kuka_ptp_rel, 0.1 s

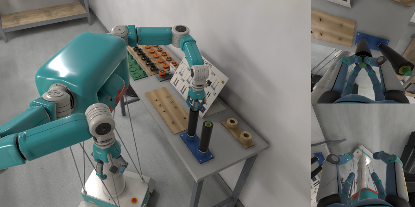R joints 87 106 -67 126 -65 95 46, 308 -402 437, 0 0 -100, -100 8 0, 62, tips 0 -38 123, 38 0 123, 0 38 123, -38 0 123. L joints 80 43 -77 91 -91 83 77, 486 155 253, 0 0 -100, 97 24 0, 13, tips 0 12 122, 13 0 122, 0 -14 122, -13 0 122. Torso joints 583. Base. Camera 592 -782 1120, -24 70 -67, 95 31 -1

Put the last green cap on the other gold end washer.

R: GRIP(62.2)
L: GRIP(0.0)
L: SET_thumb({thumb_x 0.0, thumb_y 5.0, thumb_z 2.0})
L: SET_index({index_x 7.9, index_y -1.0, index_z 3.9})
L: SET_middle({middle_x 1.0, middle_y -6.0, middle_z 3.0})
L: SET_ring({ring_x -8.0, ring_y -1.0, ring_z 4.0})
